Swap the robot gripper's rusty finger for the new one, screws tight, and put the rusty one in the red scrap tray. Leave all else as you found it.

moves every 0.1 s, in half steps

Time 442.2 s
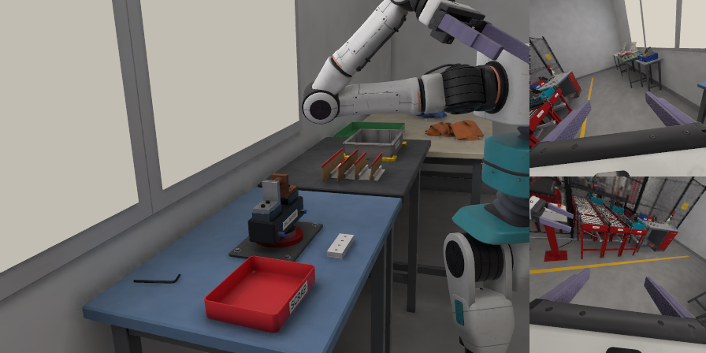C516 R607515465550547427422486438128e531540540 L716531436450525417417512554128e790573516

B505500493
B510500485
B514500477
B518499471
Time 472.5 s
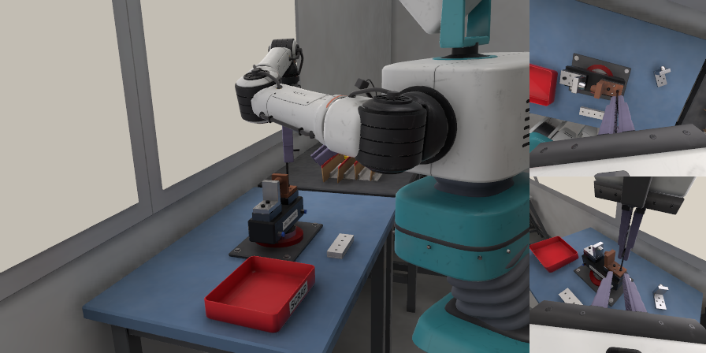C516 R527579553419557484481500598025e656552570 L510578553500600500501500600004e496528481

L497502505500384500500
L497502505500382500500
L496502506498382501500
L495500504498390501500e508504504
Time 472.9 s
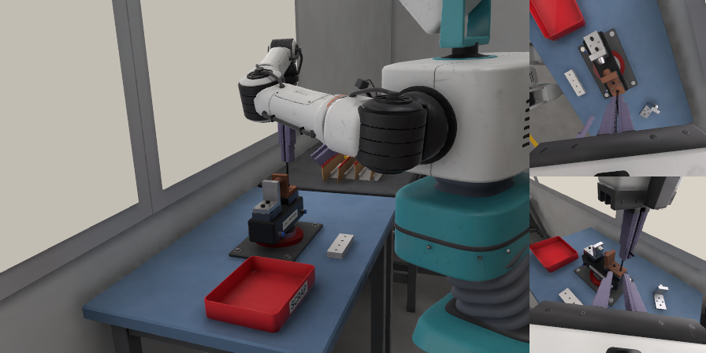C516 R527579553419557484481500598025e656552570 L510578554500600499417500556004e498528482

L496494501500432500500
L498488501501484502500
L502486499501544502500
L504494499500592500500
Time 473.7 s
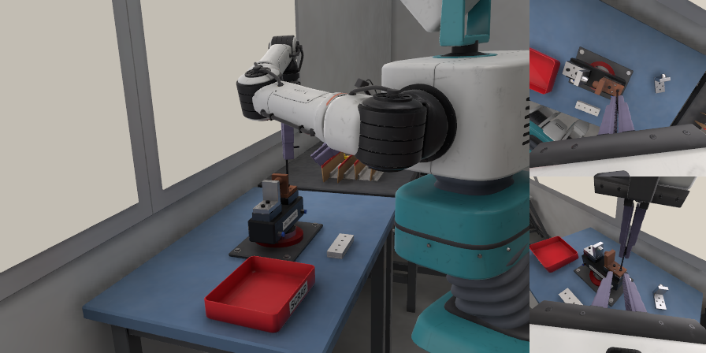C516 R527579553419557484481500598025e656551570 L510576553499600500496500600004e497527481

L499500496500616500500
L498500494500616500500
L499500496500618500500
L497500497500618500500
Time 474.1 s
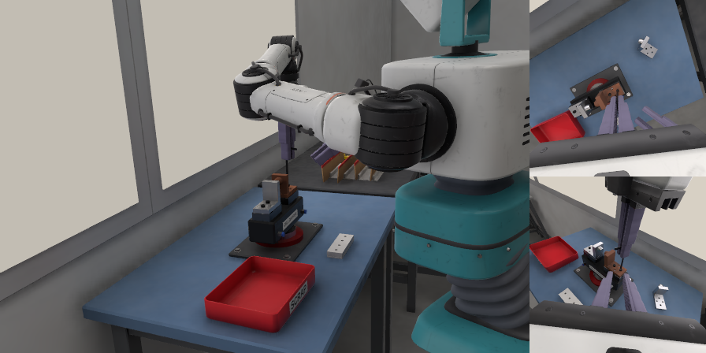C516 R527579553419557484481500598025e656551570 L510576552500600500575500567004e495526480

L494500502500616500500
L493500504500616500500
L496500506500618500500
L496500508500618500500
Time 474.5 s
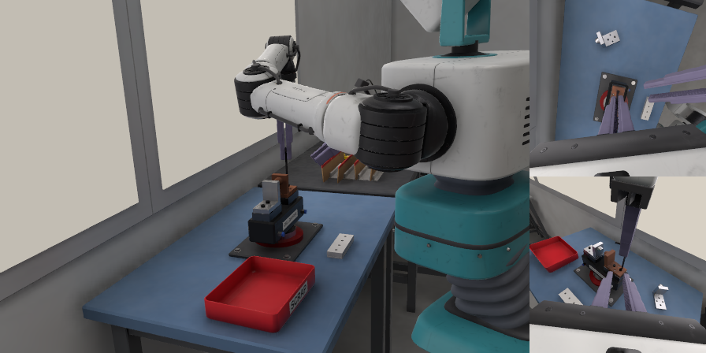C516 R527579554419557484481500598025e656551570 L509576553500600500599500485004e496526480

L498500507500618500500
L500500506500618500500
L499498504501618502500
L501498502501616502500e503506501
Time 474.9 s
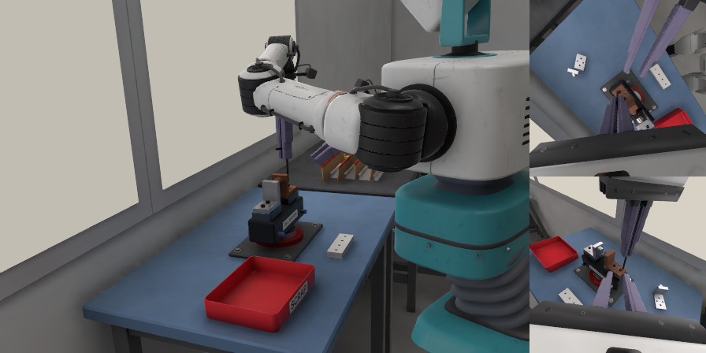C516 R527579554419557484481500598025e656551570 L508576554499600500551500414004e497525481

L500500500500616500500
L500502500498618501500
L500500500498618501500
L500500500500618500500
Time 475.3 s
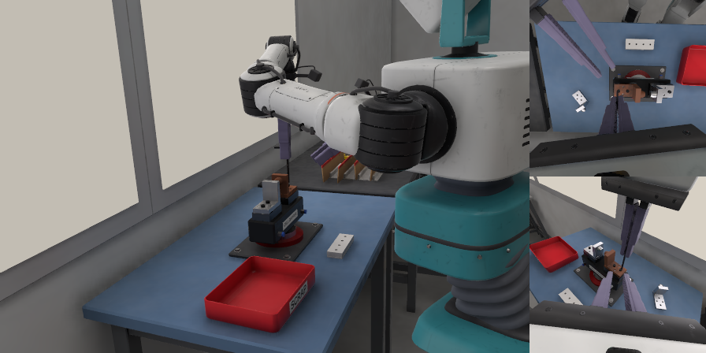C516 R527579554419557484481500598025e656551570 L509576554500600500465499406004e498526482

L497500499500618500500
L497500499500608500500
L500504500500568500500
L502508499
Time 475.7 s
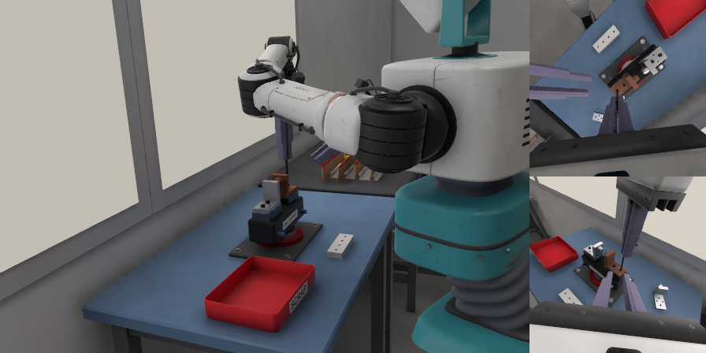C516 R527579553419557484481500598025e656551570 L508577554500600500416500445004e497525481

L500510500
L500508500500500500500
hold
hold
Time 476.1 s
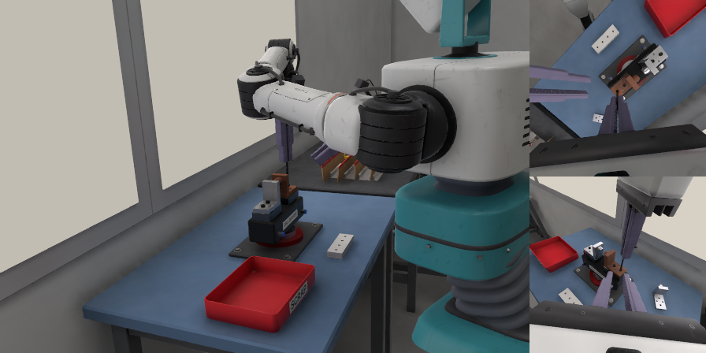C516 R527579553419557484481500598025e656551570 L508578554500600500416500445004e497526481

L497502499500452500500
L497502497500402500500
L497502497500384500500
L497502497500384500500
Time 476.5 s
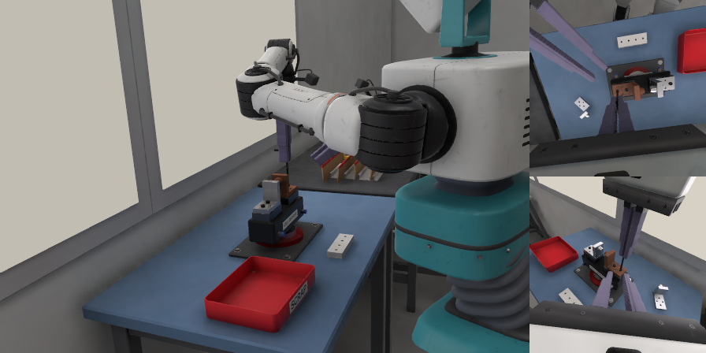C516 R527579553419557484481500598025e656551570 L508578553500600500470500405004e496526481

L499502496500382500500
L499502496500382500500
L501502496500384500500
L501502496500384500500
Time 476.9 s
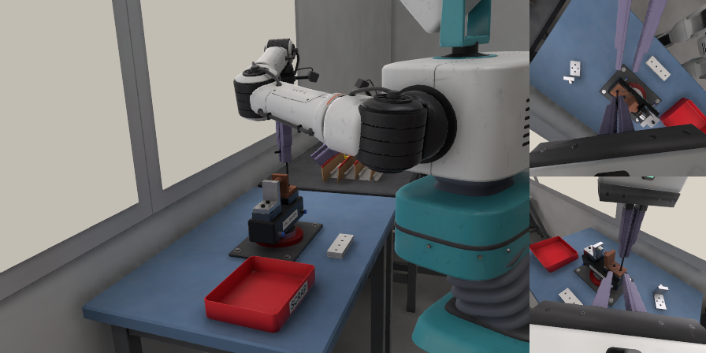C516 R527579553419557484481500598025e656551570 L508578552500600500555500416004e495526480

L503502497500382500500e497510497
Re498496501 L503502497500382500500
L504502499500382500500
L504502499500382500500
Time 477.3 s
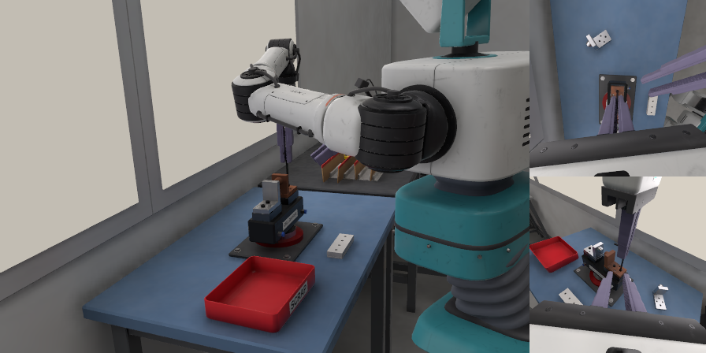C516 R527579553419557484481500598025e656551570 L509578552500600500599500490004e495527480

L504502501500382500500
L504502501500384500500
L503502503500384500500
L503502503500382500500e506508506
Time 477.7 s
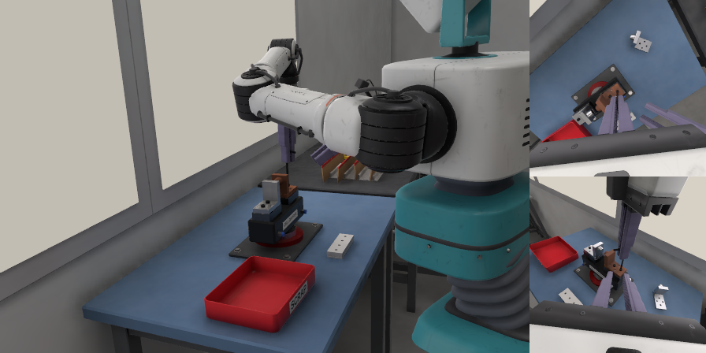C516 R527579553419557484481500598025e656551570 L510578552500600501579500562004e495527480

L501502504500382500500
L501502504500384500500
L499502504500382500500
L499502504500382500500
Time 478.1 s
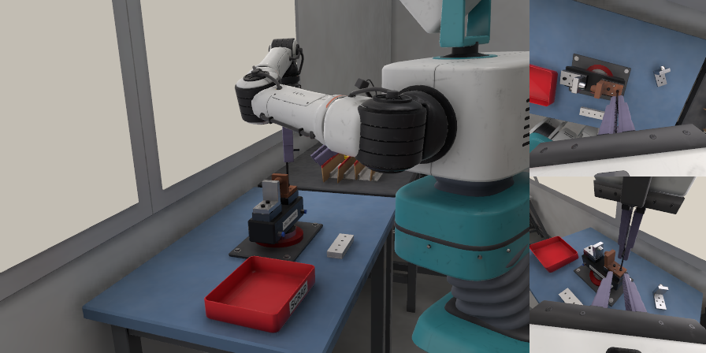C516 R527579553419557484481500598025e656551570 L510578553499600501491499600004e496528481

L497502505500382500500
L497502505500384500500
L495502504500384500500
L495500504500390500500
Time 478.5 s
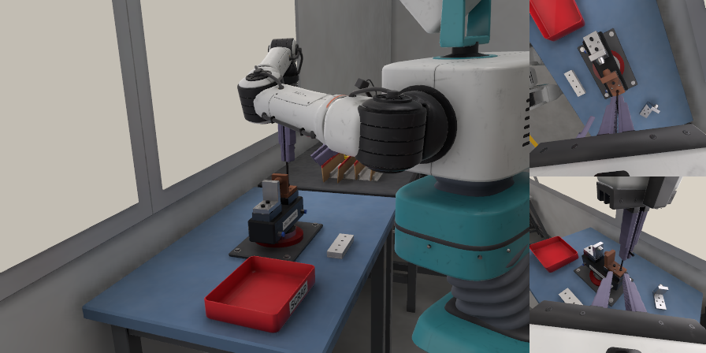C516 R527579553419557484481500598025e656551570 L510578554500600500418499557004e497528482

L497494503500430500500
L498486501500484500500
L502486499500546500500
L503494497501594502500
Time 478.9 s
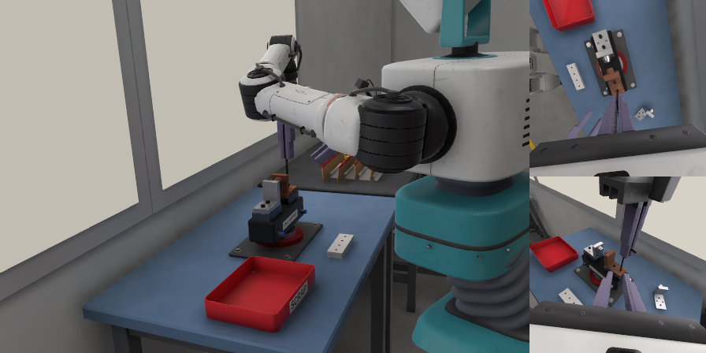C516 R527579553419557484481500598025e656551570 L510576554500600500421500561004e498527482

L503500497501614502500
L503500497500616500500
L503500495498616501500
L501500496500618500500
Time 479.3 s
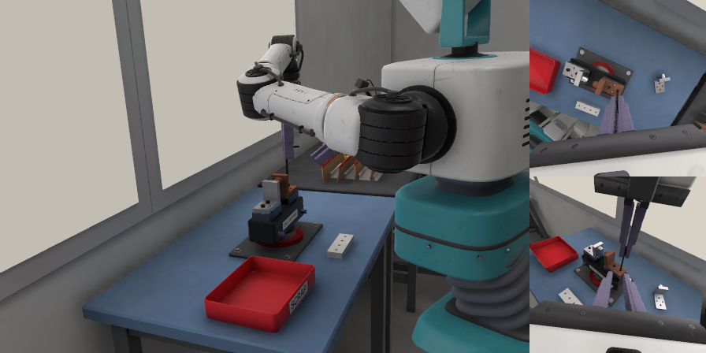C516 R527579553419557484481500598025e656551570 L510576553499600500496500600004e497527481

L501500496500618500500
L498500494500616500500
L496500495500616500500
L495500497500618500500
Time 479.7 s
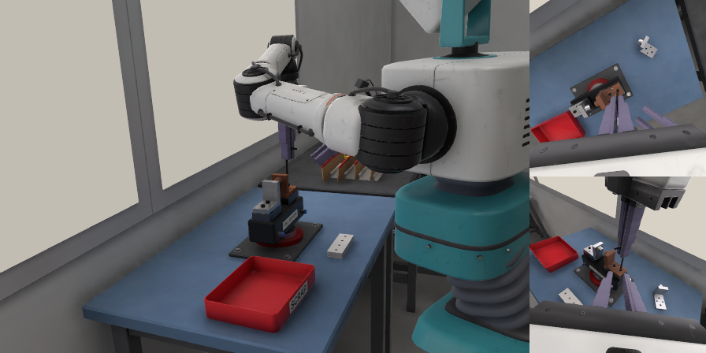C516 R527579553419557484481500598025e656551570 L510576552500600500575500566004e495526480

L494500502500618500500
L495500504500616500500
L496500508500616500500
L496500508500618500500
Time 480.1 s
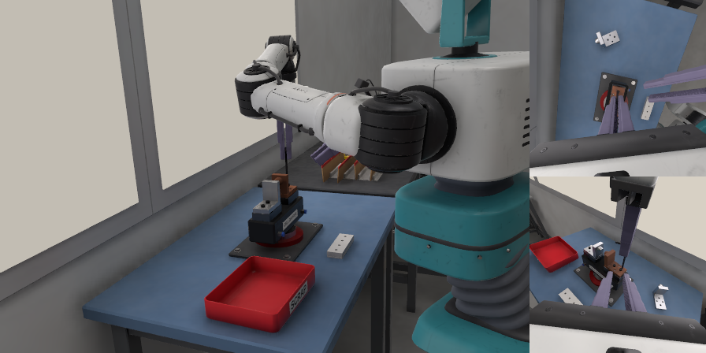C516 R527579553419557484481500598025e656551570 L509576553500600500599500484004e496526481

L498500507500618500500
L498498507501618502500
L499498504501618502500
L501500502500618500500
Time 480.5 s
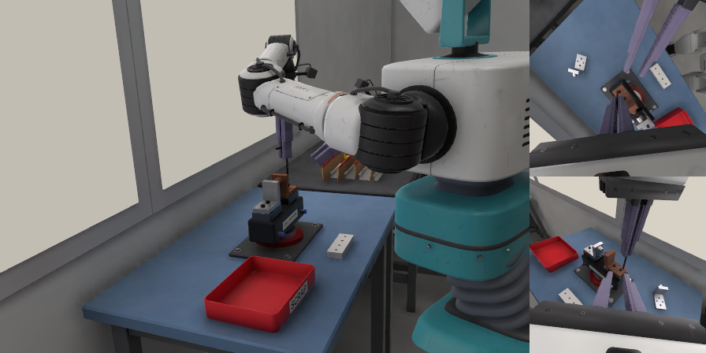C516 R527579553419557484481500598025e656551570 L508576554499600500550500413004e497525481

L500502500500616500500
L500500500498616501500
L499500498498618501500
L500500500500618500500
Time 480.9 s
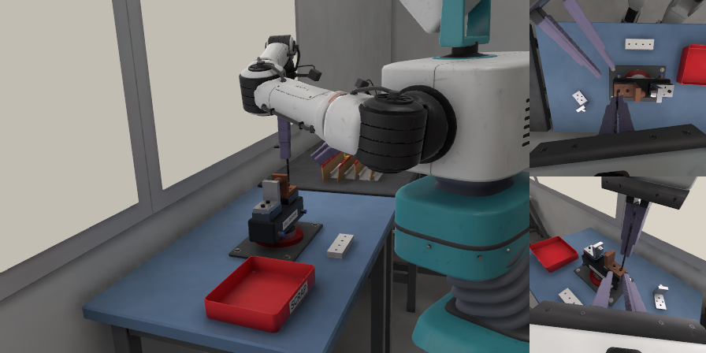C516 R527579554419557484481500598025e656551570 L508576554500600500465500406004e498525482

L500500500500618500500
L500500500498608501500
L500504500498568501500e502510499
L500508500500524500500
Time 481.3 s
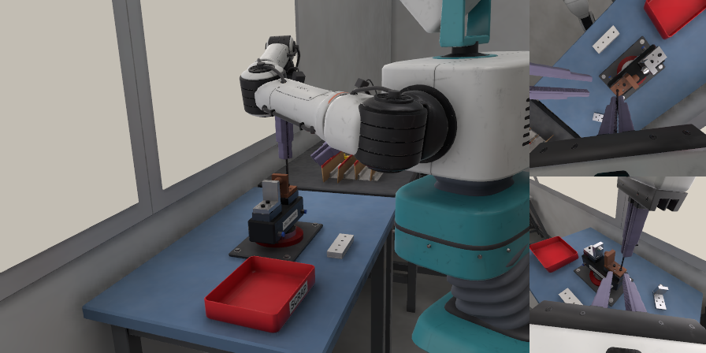C516 R527579554419557484481500598025e656551570 L508576554500600499417499444004e498525482

L500510500
L500508500
L500506500
hold
